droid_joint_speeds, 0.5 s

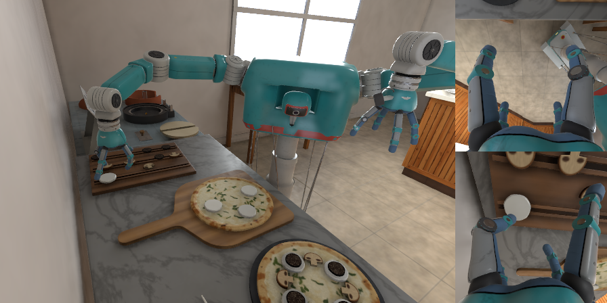R joints 72 74 -81 63 102 -78 -90, 515 -541 946, 0 1 -100, -5 100 1, 65, tips 0 -40 123, 93 0 111, 0 39 123, -92 0 112. L joints 98 63 -70 103 -70 98 -27, 435 217 1137, 0 0 -100, 0 -100 0, 126, tips 0 73 123, 73 0 123, 0 -73 123, -73 0 123. Torso joints 467. Base. Camera 1115 -53 1375, -87 -18 -46, -23 97 6

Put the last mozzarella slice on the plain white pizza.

[-0.03, 0.00, 0.00, -0.25, 0.05, -0.02, -0.41, 0.48, 0.000, 0.000, 0.000, 0.000, 0.000, 0.000, 0.000, 0.000, 0.000, 0.000, 0.000, 0.000, 0.00, 0.00, 0.00, 0.00, 0.00, 0.00, 0.00, 0.00, 0.000, 0.000, 0.000, 0.000, 0.000, 0.000, 0.000, 0.000, 0.000, 0.000, 0.000, 0.000, -0.002, 0.000, 0.000, 0.000]
